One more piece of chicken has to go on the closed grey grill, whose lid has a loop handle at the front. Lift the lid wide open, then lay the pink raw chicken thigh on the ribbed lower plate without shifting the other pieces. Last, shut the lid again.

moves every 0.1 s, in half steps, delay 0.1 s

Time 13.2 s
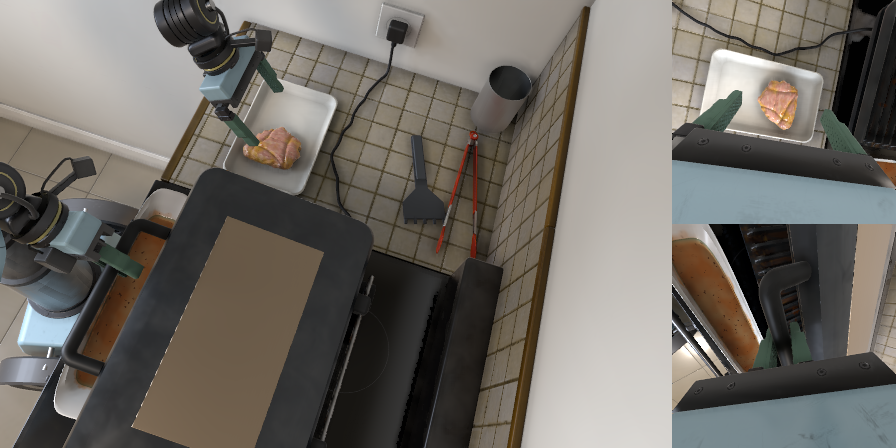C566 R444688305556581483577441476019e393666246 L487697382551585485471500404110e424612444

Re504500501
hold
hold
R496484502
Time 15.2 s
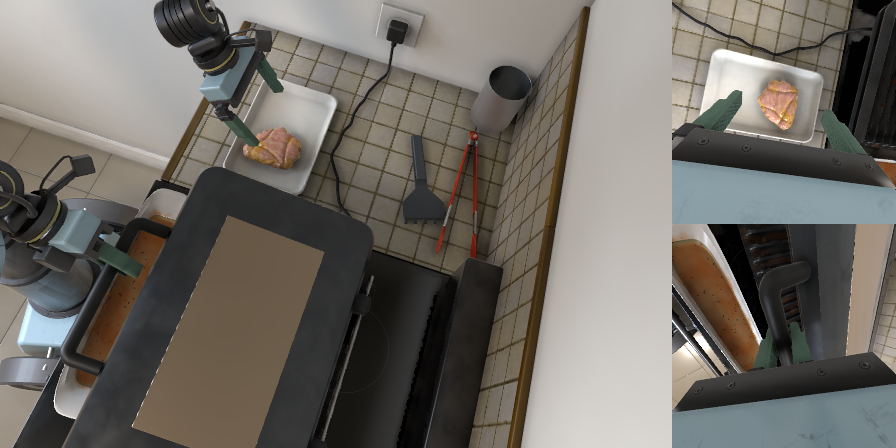C566 R444687305556581483577441476019e394666246 L487697382551585485471500404110e424612444

hold
hold
R496484502498500496500
hold
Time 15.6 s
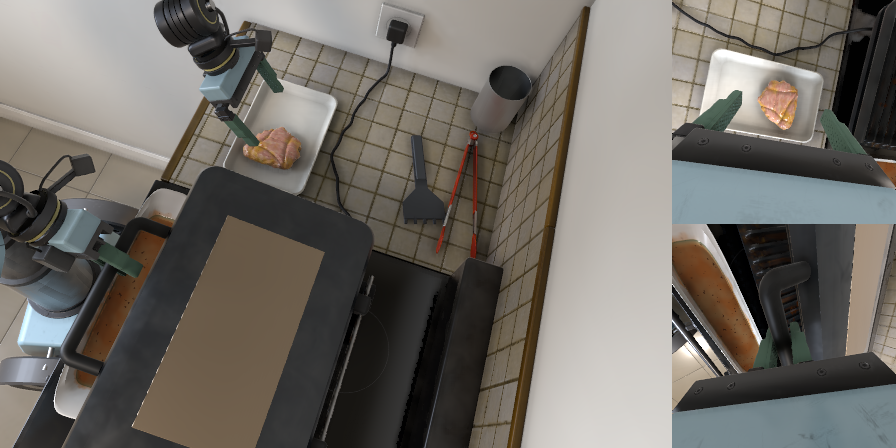C566 R444686305556581483577441476019e394666246 L487697382551585485471500404110e424612444

hold
R496482502
hold
R496482502
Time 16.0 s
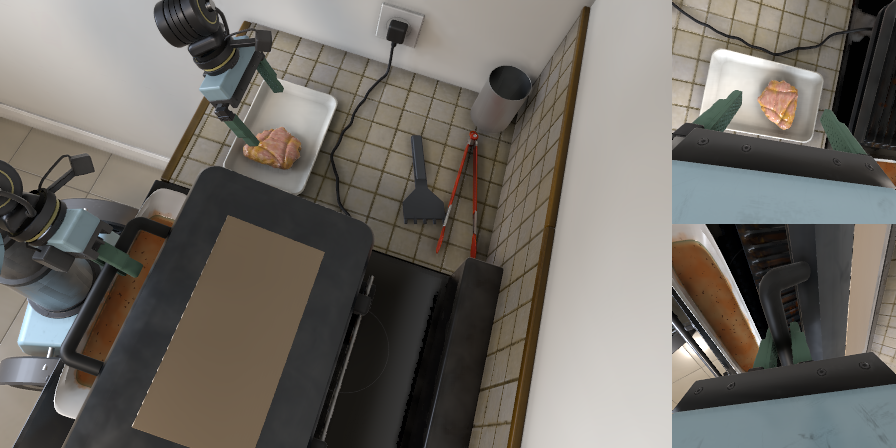C566 R444686305557580482577441476019e394666246 L487697382551585485471500404110e424612444

hold
hold
hold
hold
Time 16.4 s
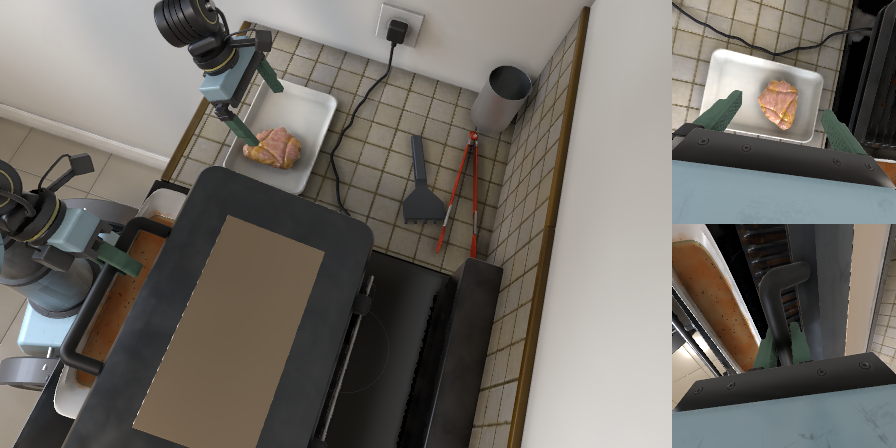C566 R444686305557580482577441476019e394666246 L487697382551585485471500404110e424612444

R496482502
hold
hold
hold
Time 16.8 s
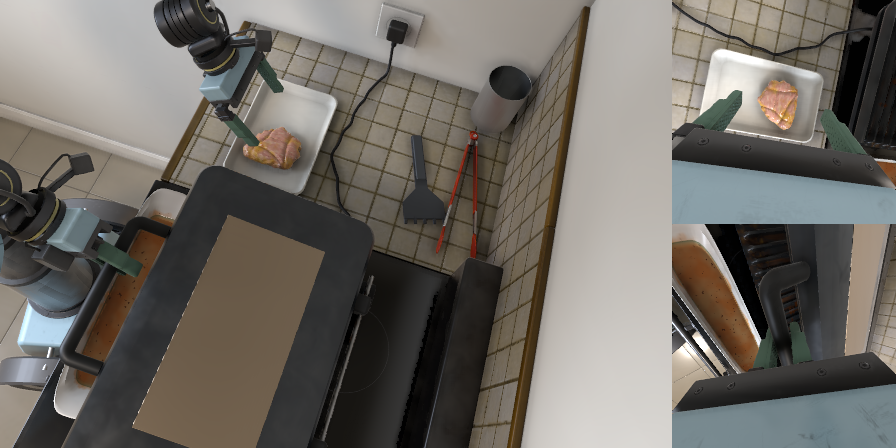C566 R444685305557580482577441476019e394666246 L487697382551585485471500404110e424612444

hold
hold
R496482502
hold
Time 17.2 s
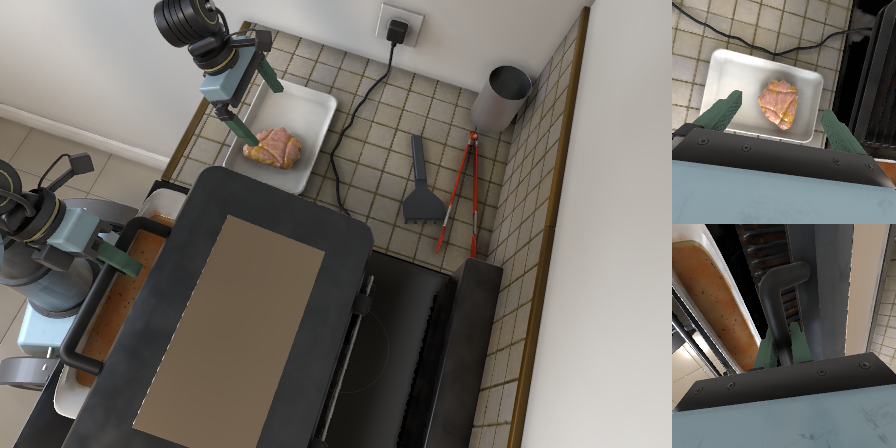C566 R444685305557580482577441476019e394666246 L487697382551585485471500404110e424612444

R494484503
hold
R494484503
R497476503498500496500
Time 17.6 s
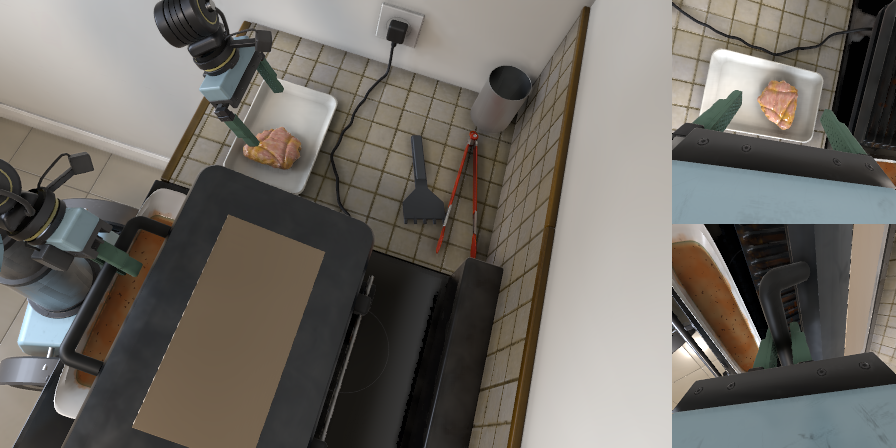C566 R444685305557580482577440476019e394666247 L487697382551585485471500404110e424612444

R499466501
R500462500498500496500
R500464500498500496500
R499470501
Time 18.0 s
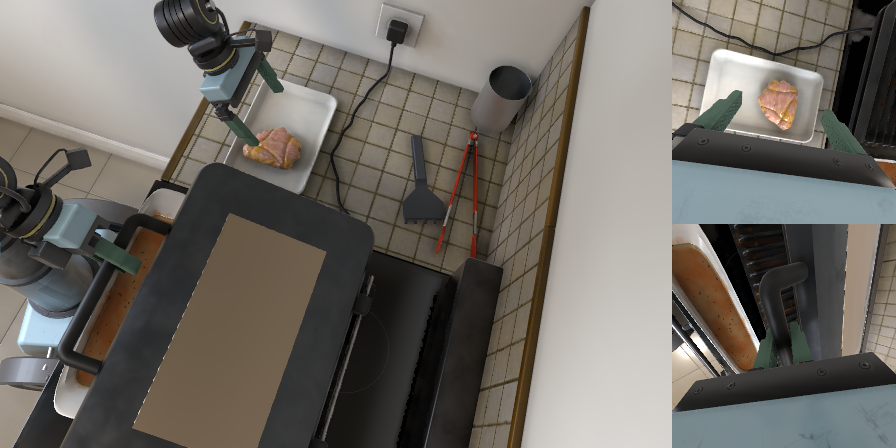C566 R445681304558580482576439477019e395665247 L487697382551585485471500404110e424612444

R499476501498500496500
hold
hold
hold
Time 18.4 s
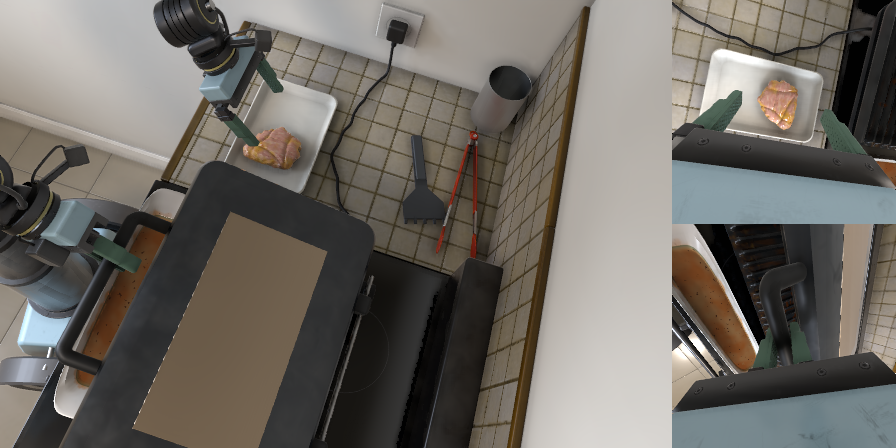C566 R446680304559579482575439477019e396664247 L487697382551585485471500404110e424612444

R496484502
hold
hold
R496482502
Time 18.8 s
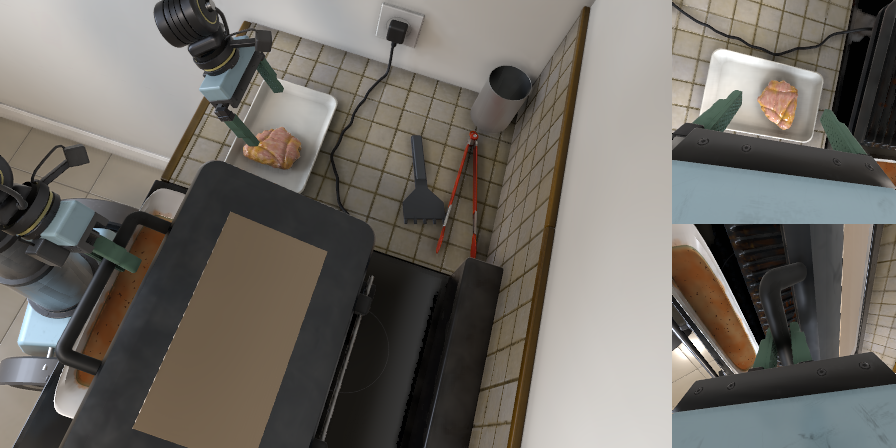C566 R446680304559579482575439477019e396664247 L487697382551585485471500404110e424612444

hold
hold
hold
R496484502
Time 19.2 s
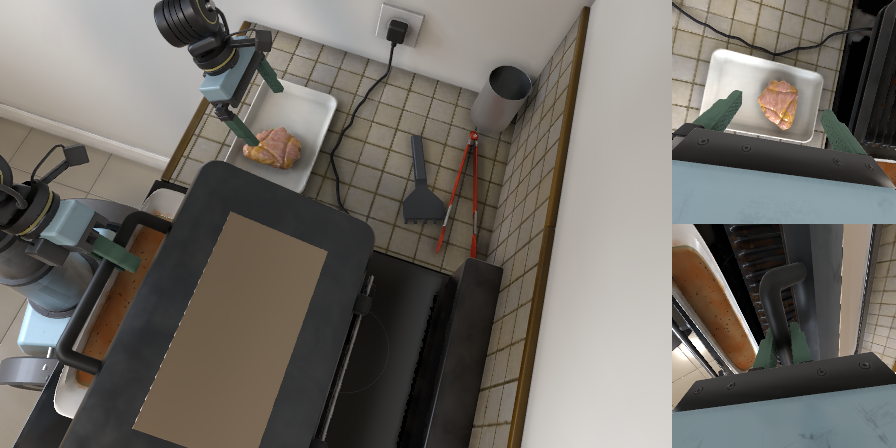C566 R446679304559579482575439477019e397664247 L487697382551585485471500404110e424612444

R496482502
hold
hold
hold
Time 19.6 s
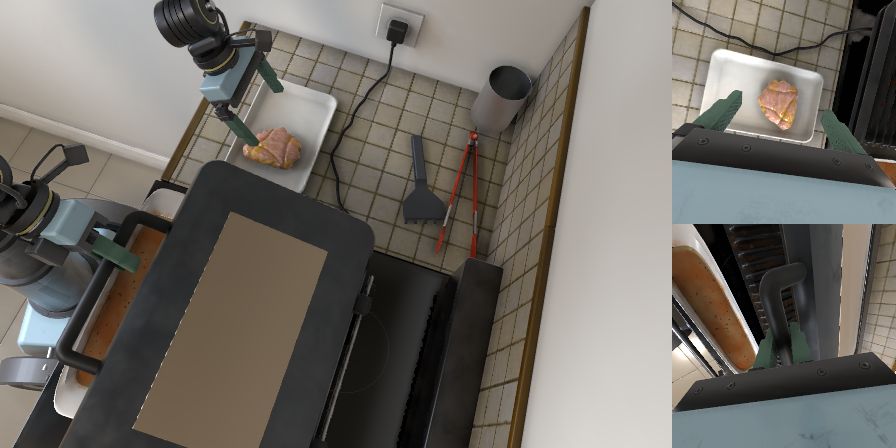C566 R446679304559579482575439477019e397664247 L487697382551585485471500404110e424612444

R494484503498500496500
R494482503
hold
hold
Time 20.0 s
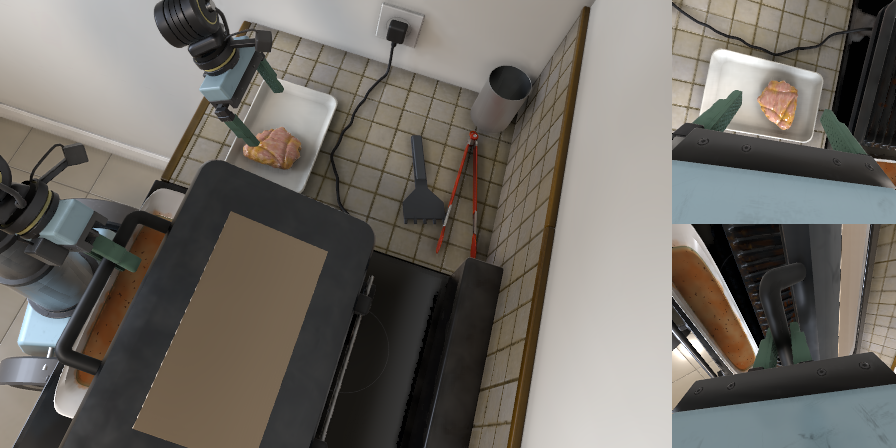C566 R446679304559578482575438477019e397664247 L487697382551585485471500404110e424612444

R494482503
R496482502
hold
hold
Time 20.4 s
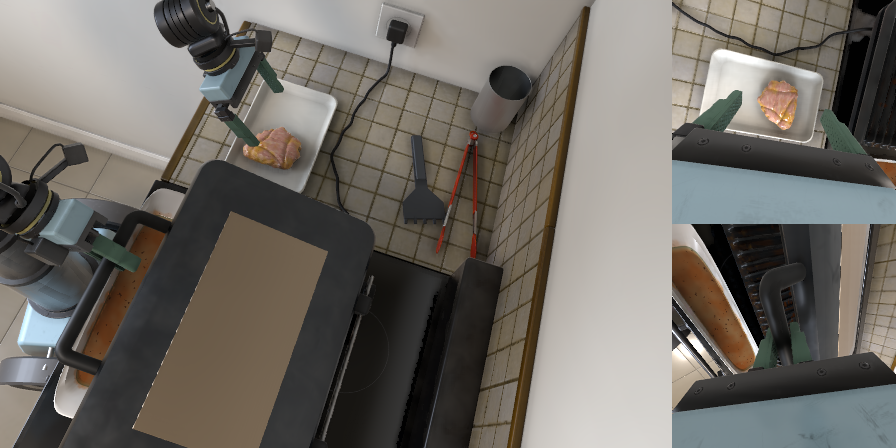C566 R446679304559578482575438477019e397663247 L487697382551585485471500404110e424612444

R494492503
R492504503
R490518505
R490528505
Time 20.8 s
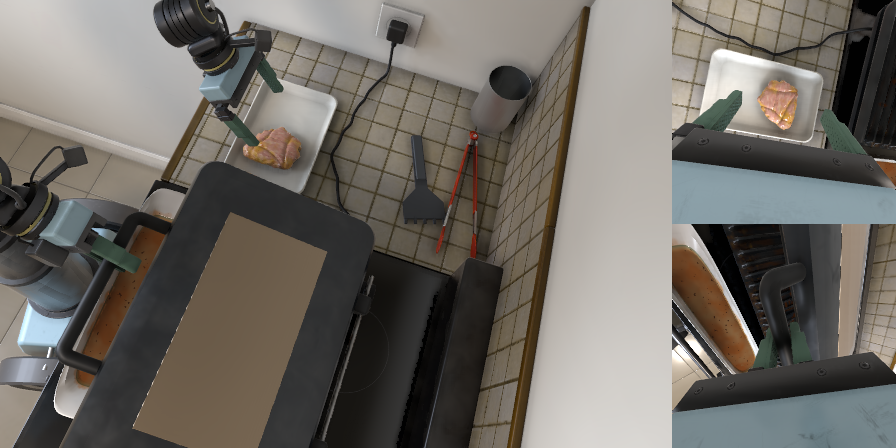C566 R445681304561577481574436477019e396664246 L487697382551585485471500404110e424612444

R492532503
R492534503
R494538503
R492538503
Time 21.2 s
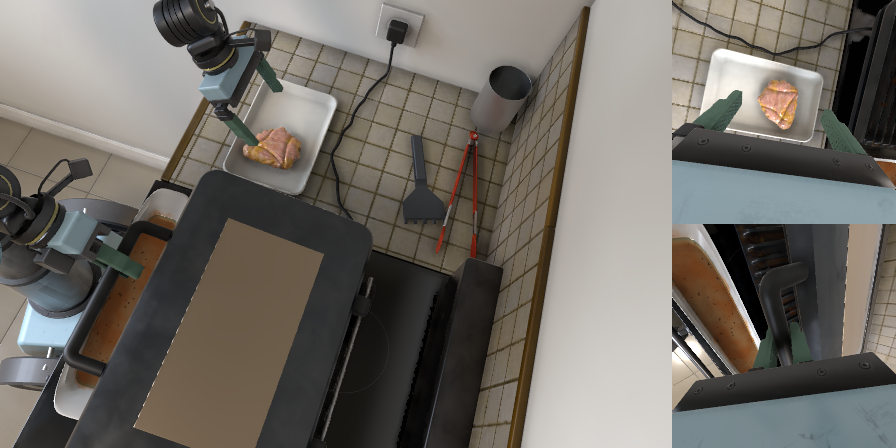C566 R444690305561577481573436478019e392667245 L487697382551585485471500404110e424612444

R490528505
R490526505
R490524505
hold
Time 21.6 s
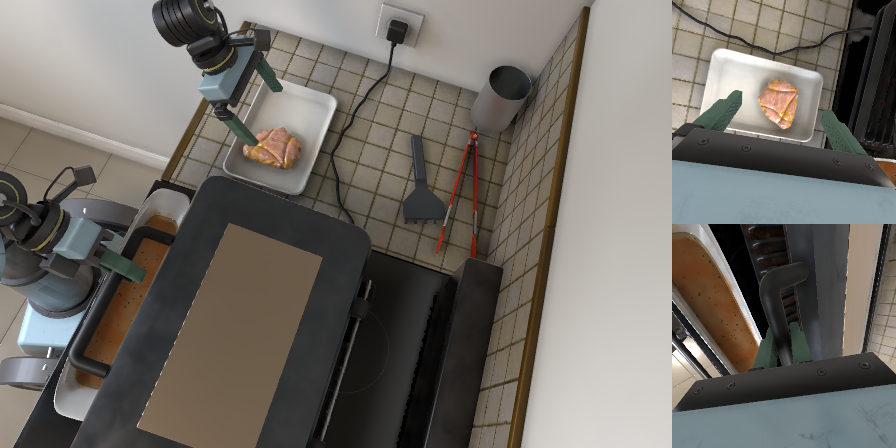C566 R444694305562576481573435478019e390668245 L487697382551585485471500404110e424612444

hold
hold
hold
hold
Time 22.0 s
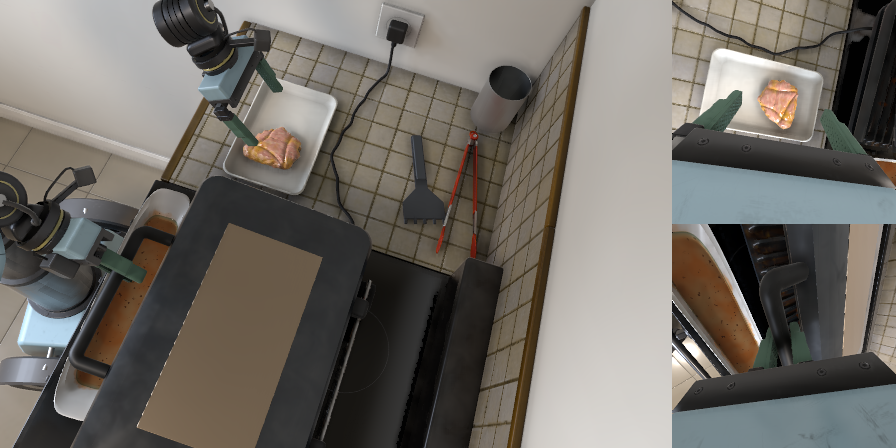C566 R444694305562576481572435478019e390668245 L487697382551585485471500404110e424612444

hold
hold
hold
R494504503502502504500
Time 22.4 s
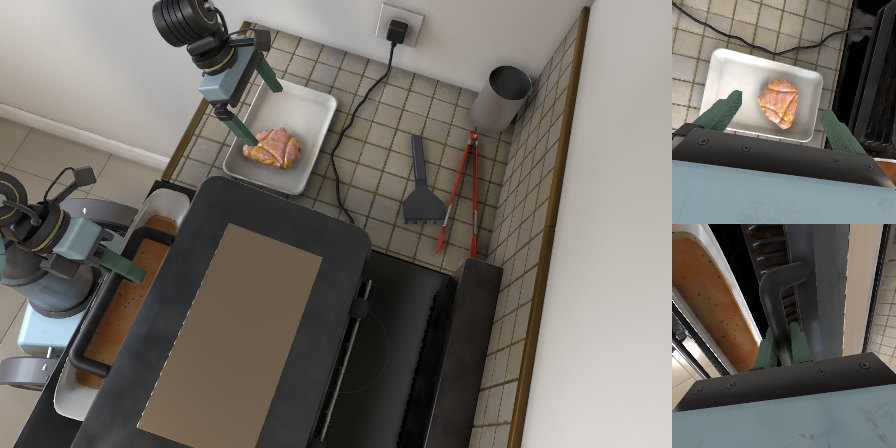C566 R444694305562576481572435478019e390668245 L487697382551585485471500404110e424612444

R496490502500502503500
R500482500500500500500
R500486500499500499500
R497494500
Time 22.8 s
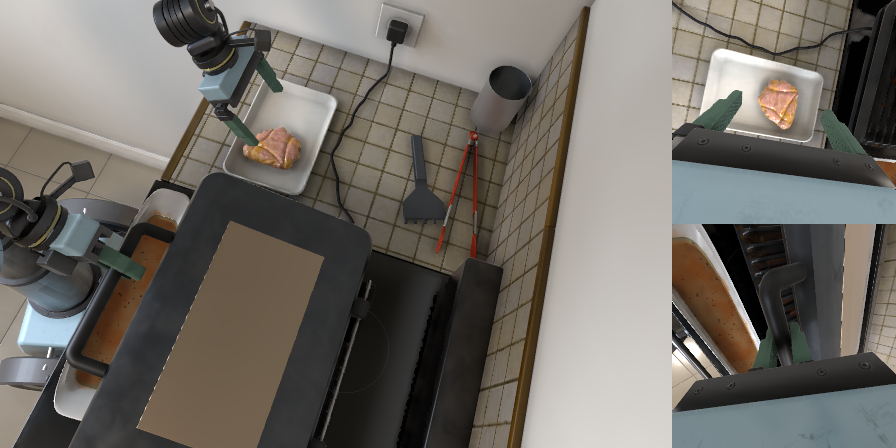C566 R445689305562576481573435477019e392667245 L487697382551585485471500404110e424612444

R496504502499500499500
hold
R493512502
hold
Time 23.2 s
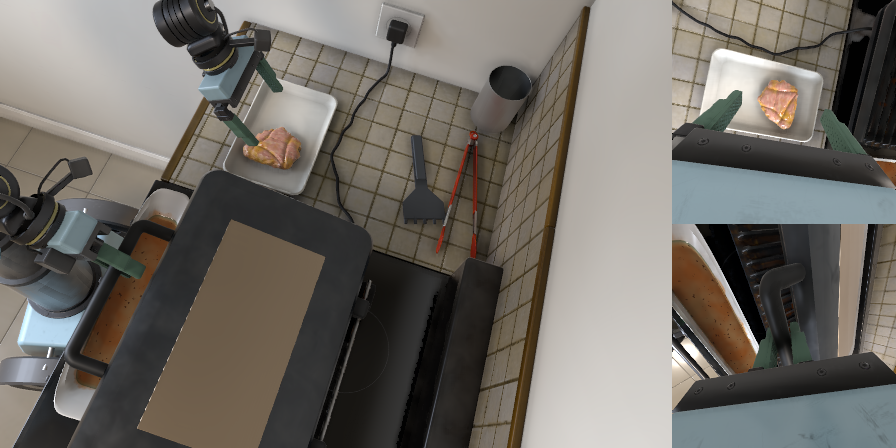C566 R445687304563575481572434478019e392666245 L487697382551585485471500404110e424612444

hold
R493512502
hold
R493512502
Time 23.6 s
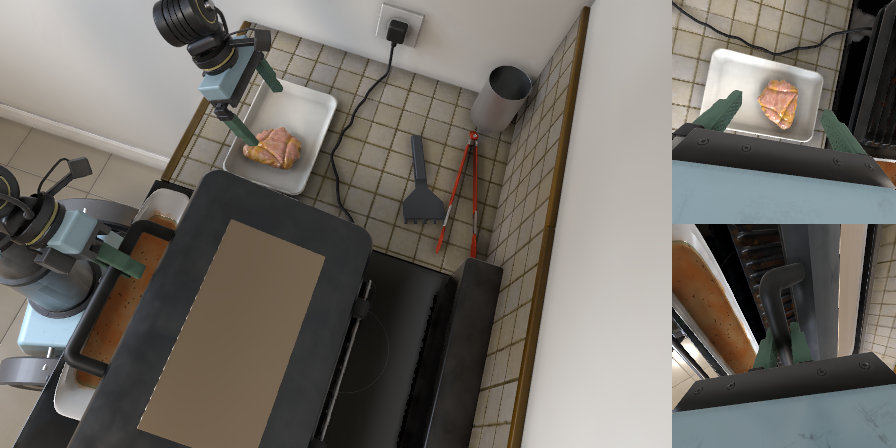C566 R445687304563575481572434478019e392666245 L487697382551585485471500404110e424612444

hold
hold
R494512500
hold
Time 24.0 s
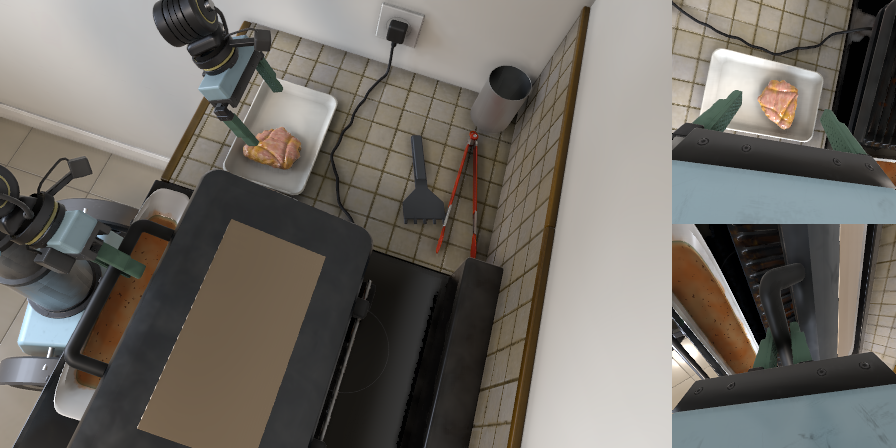C566 R445687304563575481572434478019e393666245 L487697382551585485471500404110e424612444

R494512500
hold
hold
hold
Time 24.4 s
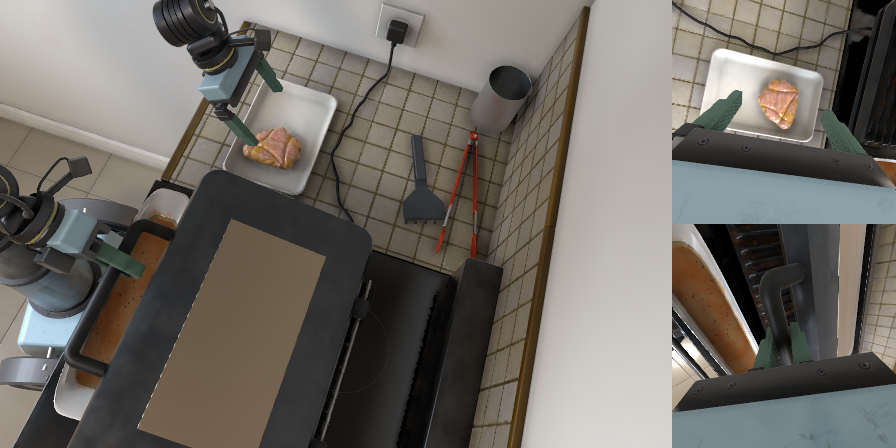C566 R446687304563575481572434478019e393666245 L487697382551585485471500404110e424612444

R494512500
hold
hold
hold
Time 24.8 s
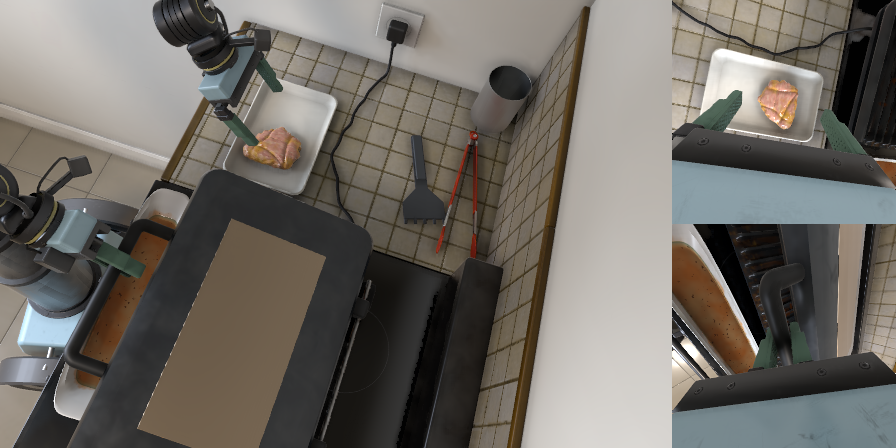C566 R446686304563575481572434478019e393666245 L487697382551585485471500404110e424612444

R494512500
hold
hold
R494514500
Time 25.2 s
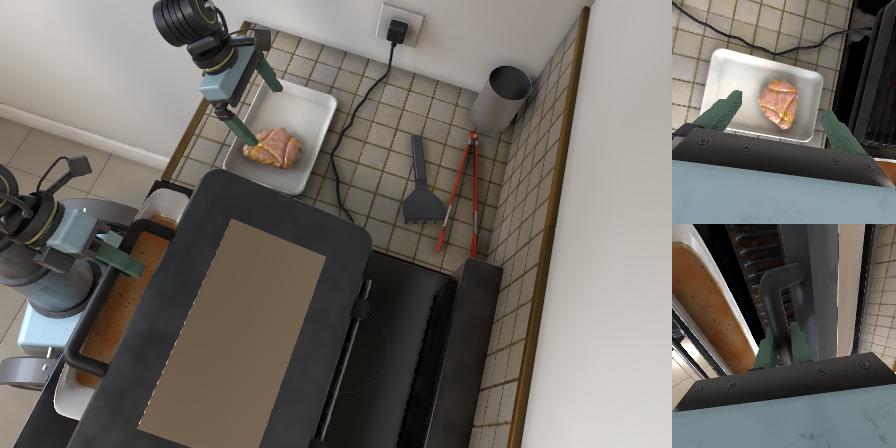C566 R446686304563575481572434478019e393666245 L487697382551585485471500404110e424612444

hold
hold
hold
R494512500497502500500
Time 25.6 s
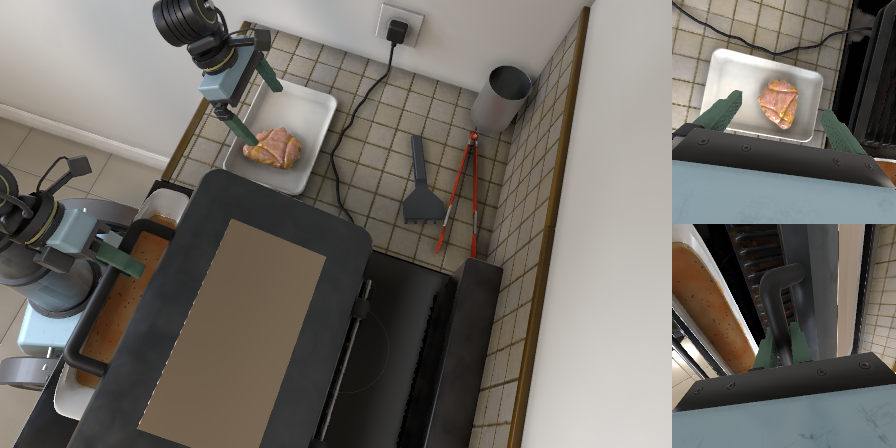C566 R446686304563575481572434478019e393666245 L487697382551585485471500404110e424612444

hold
hold
R494514500
hold
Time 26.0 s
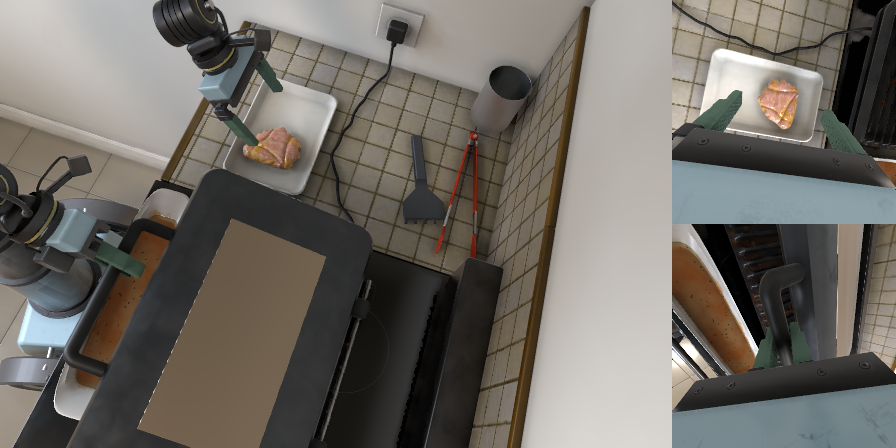C566 R446686304564575481571434478019e393666245 L487697382551585485471500404110e424612444

R494512500
R499500499499500499500
R501488499497500497500
R503486497497500497500
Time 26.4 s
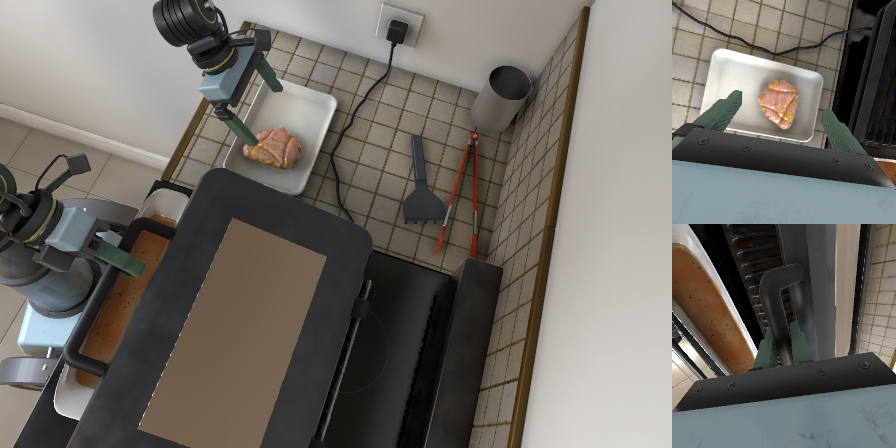C566 R446684304564574481571433478019e394665245 L487697382551585485471500404110e424612444

R501488499497500497500
R499496499
R496504499
hold
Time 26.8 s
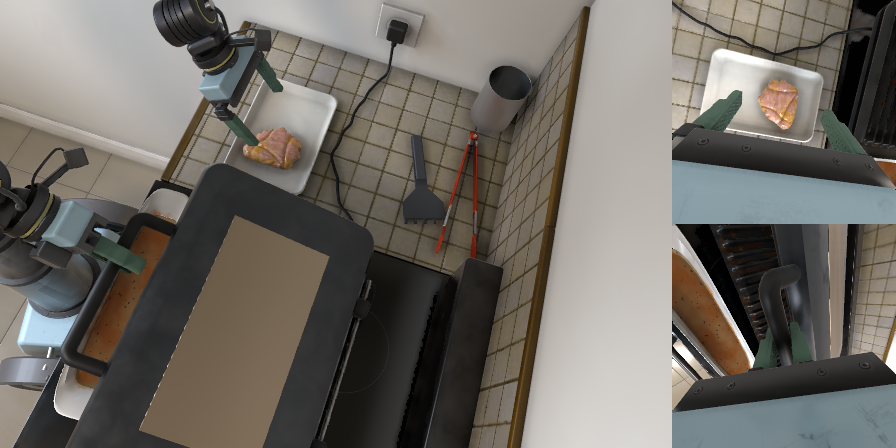C566 R448679304566573480569431478019e396664246 L487697382551585485471500404110e424612444

hold
hold
hold
R494512500
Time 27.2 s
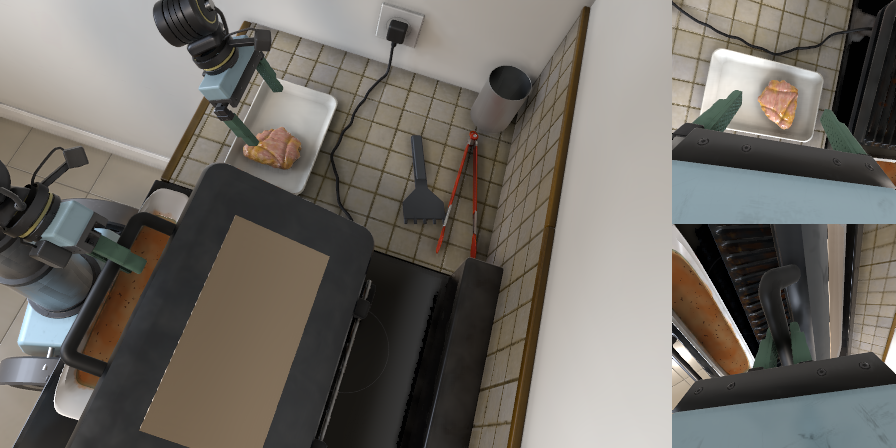C566 R448679304566573480569431478019e396664246 L487697382551585485471500404110e424612444

hold
hold
hold
hold
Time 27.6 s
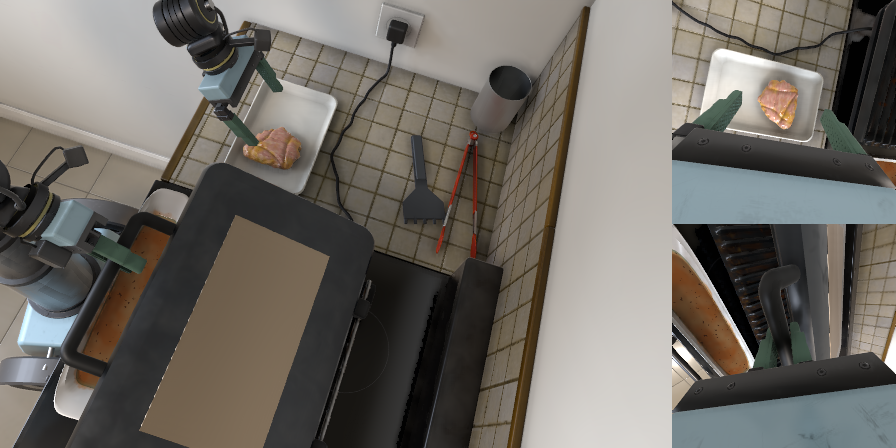C566 R448678304566573480569431478019e396663246 L487697382551585485471500404110e424612444

R494512500
hold
hold
R499500499499502499500
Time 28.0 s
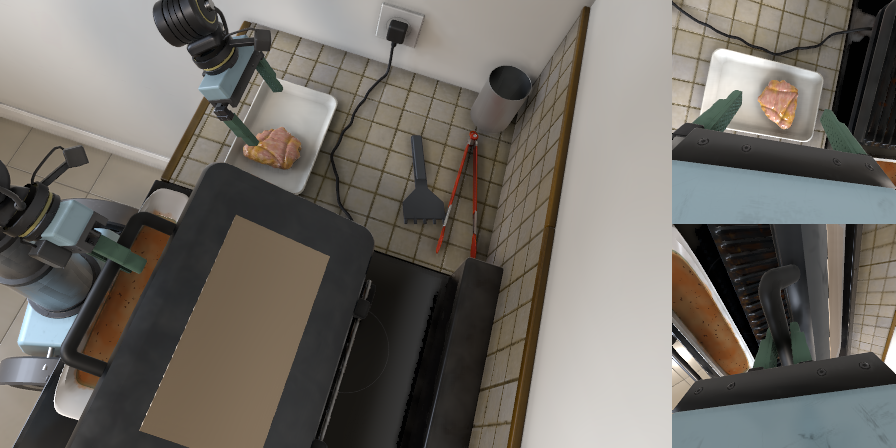C566 R448678303566573480569431478019e396663246 L487697382551585485471500404110e424612444

R504486496497502497500
R507480496497500494500
R504484496
R500494497
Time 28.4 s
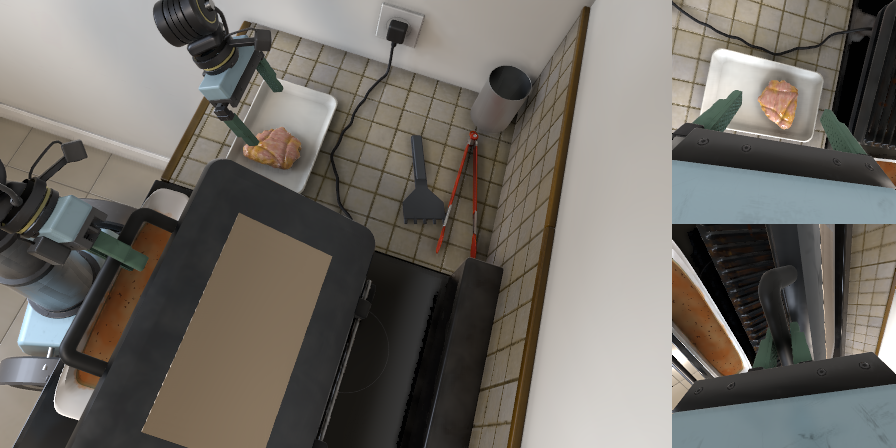C566 R450673303568571480567429479019e398662246 L487697382551585485471500404110e424612444

R497502497
hold
R493510499499502499500
hold
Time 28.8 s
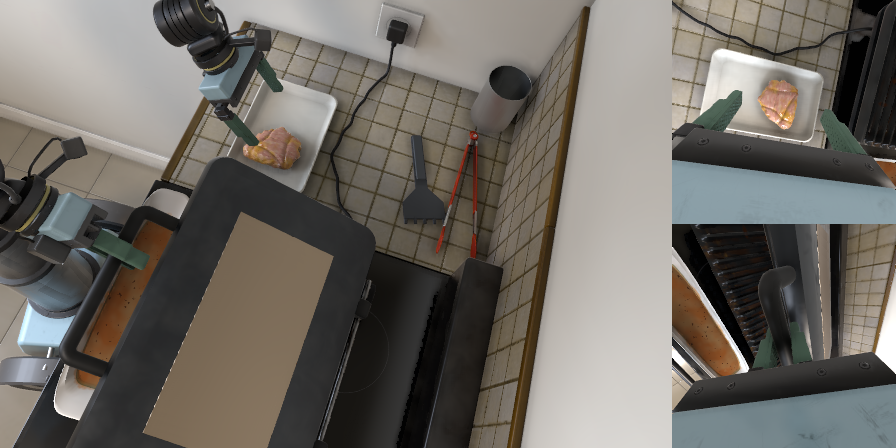C566 R451671303568570480567429479019e399661246 L487697382551585485471500404110e424612444

hold
R493510499
R494510500
hold
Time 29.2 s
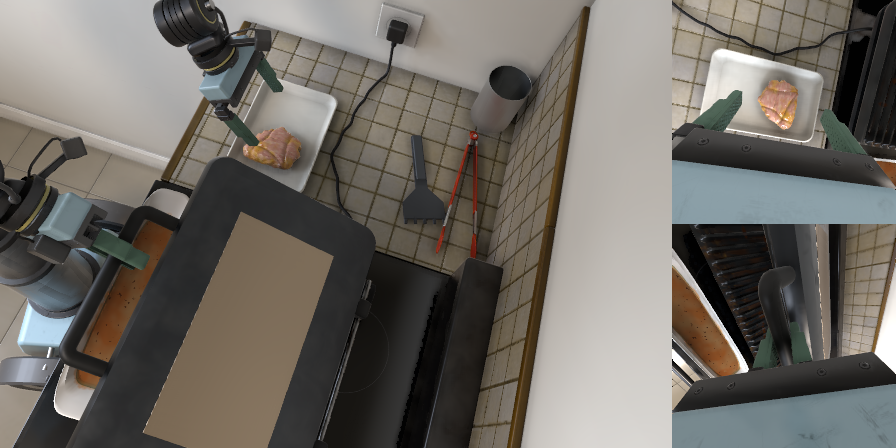C566 R451671303568570480567429479019e399661246 L487697382551585485471500404110e424612444

R494510500
hold
hold
hold
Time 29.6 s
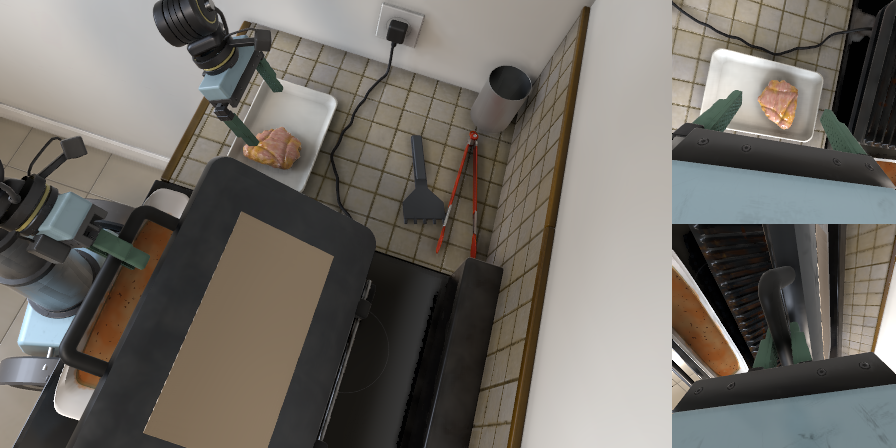C566 R451671303568570480567429479019e399661246 L487697382551585485471500404110e424612444

R496510499
hold
hold
hold
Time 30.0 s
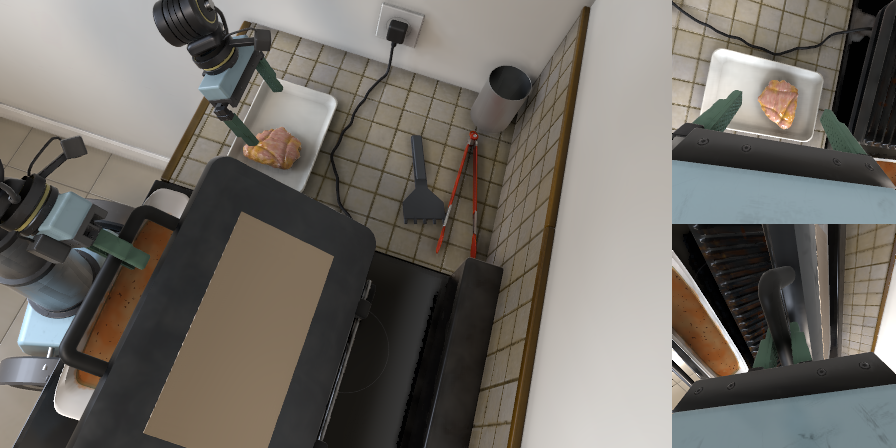C566 R452671303568570480567429479019e399660246 L487697382551585485471500404110e424612444

R496510499
R500498497497502497500
R507486496
R508482494497500497500
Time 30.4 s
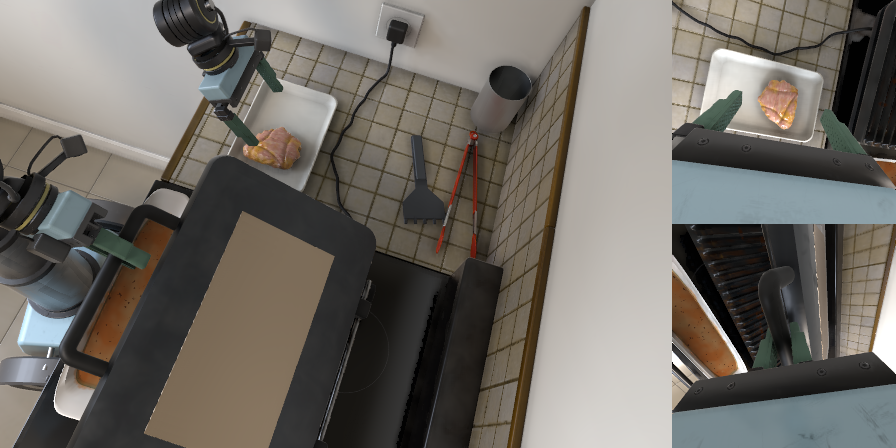C566 R452669302569569479566428479019e399660246 L487697382551585485471500404110e424612444

R507484496497500497500
R503494497497502497500
R499502499
hold
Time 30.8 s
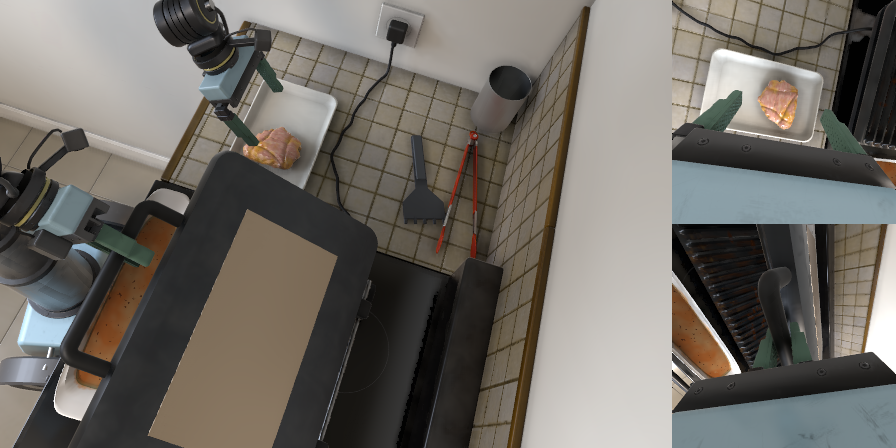C566 R455665302570568479565427480019e401658246 L487697382551585485471500404110e424612444

R494508500499500499500
hold
hold
R494508500
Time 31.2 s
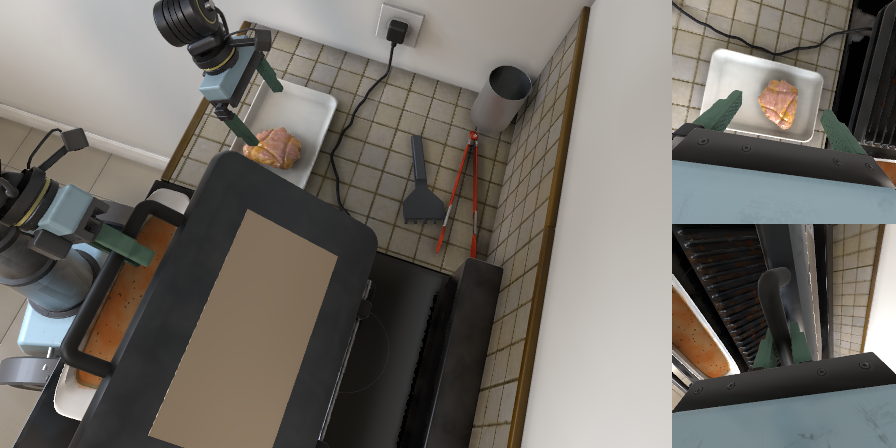C566 R455664301571568479564426480019e402658246 L487697382551585485471500404110e424612444

R496508499
hold
hold
R496508499
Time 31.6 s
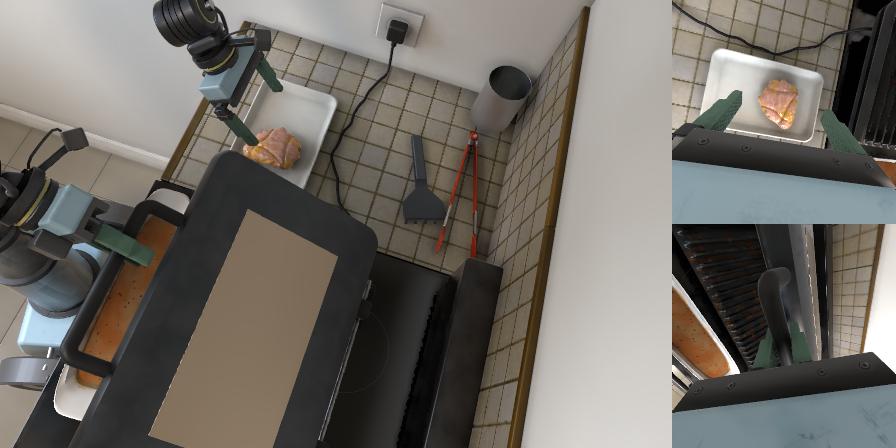C566 R455664301571568479564426480019e402657246 L487697382551585485471500404110e424612444

hold
hold
hold
R496508499
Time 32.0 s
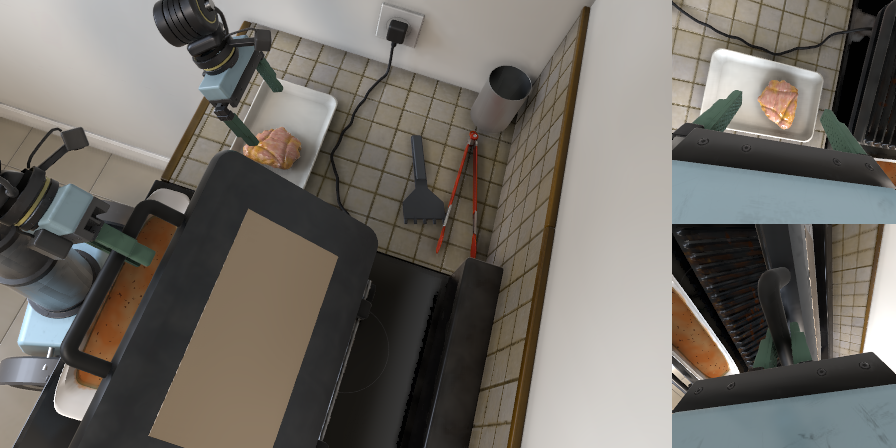C566 R455664301571568479564426480019e402657246 L487697382551585485471500404110e424612444

hold
hold
hold
R496508499
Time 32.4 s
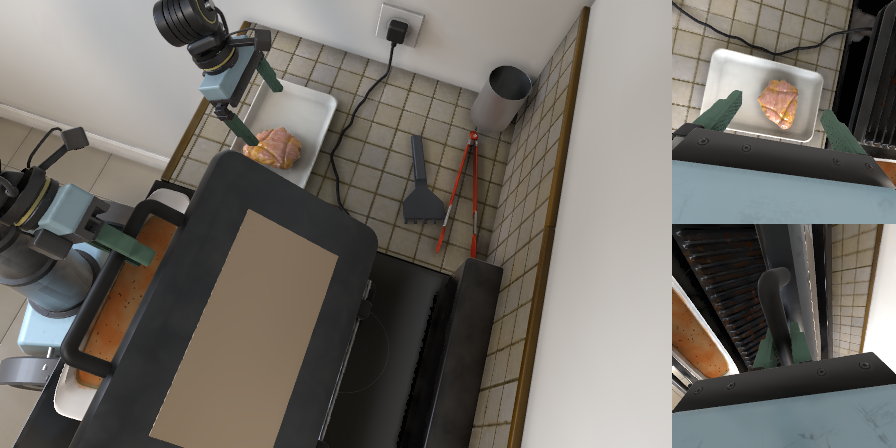C566 R455664301571568479564426480019e402657246 L487697382551585485471500404110e424612444

hold
hold
hold
hold
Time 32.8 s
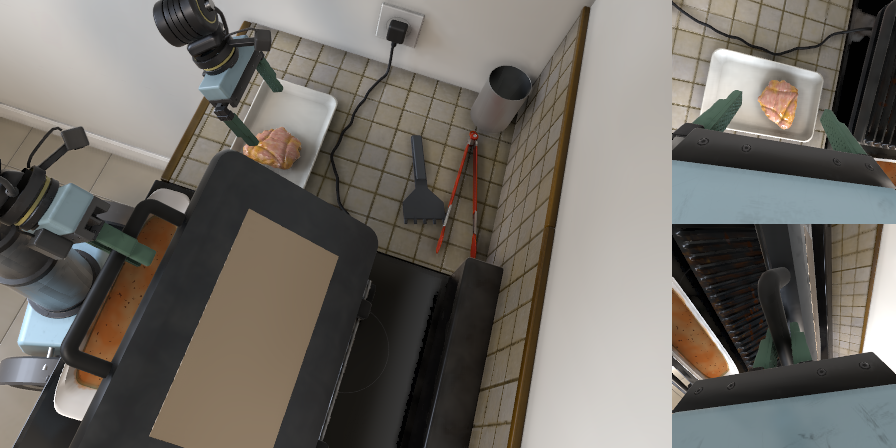C566 R455663301571568479564426480019e402657246 L487697382551585485471500404110e424612444

R497508500
R503498497497500497500
R510486495497500494500
R511482494
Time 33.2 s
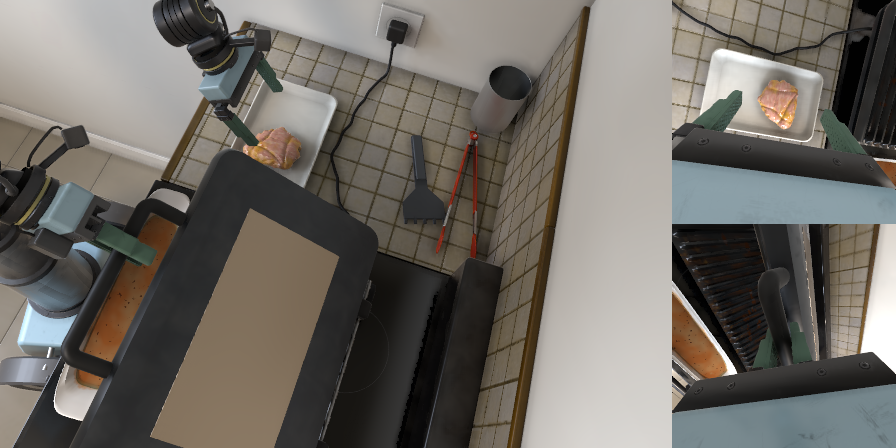C566 R457662301572567479563425480019e402657246 L487697382551585485471500404110e424612444

R510486495497502497500
R504494496497502497500
R499500499
hold
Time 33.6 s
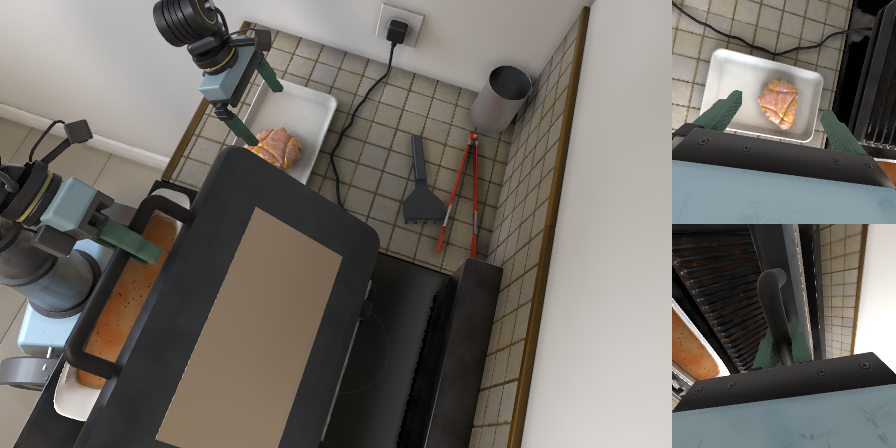C566 R459658300573565478562424480019e404654247 L487697382551585485471500404110e424612444

hold
R494508500
hold
hold
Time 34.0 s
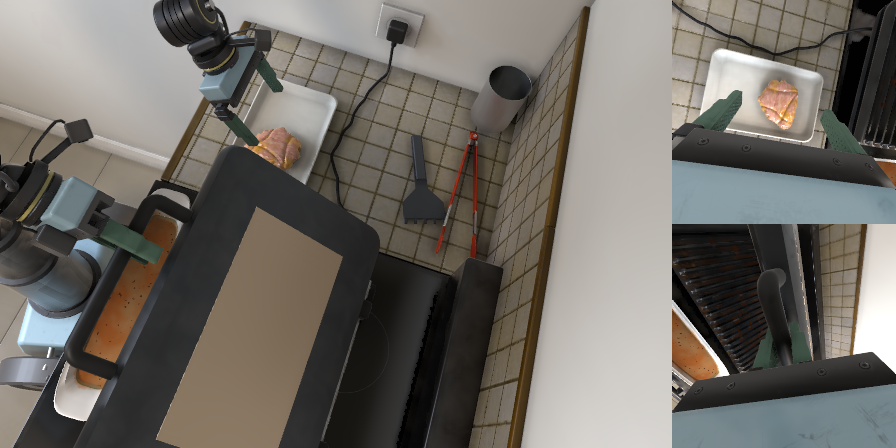C566 R459657300573565478562424480019e404654247 L487697382551585485471500404110e424612444

R496508499499500499500
R497506500
hold
hold
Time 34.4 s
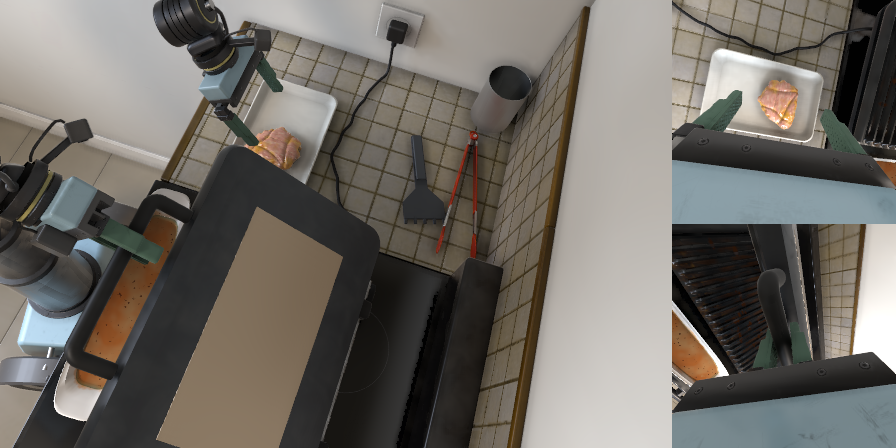C566 R460657300573565478562424481019e404654246 L487697382551585485471500404110e424612444

hold
hold
R496508499
hold
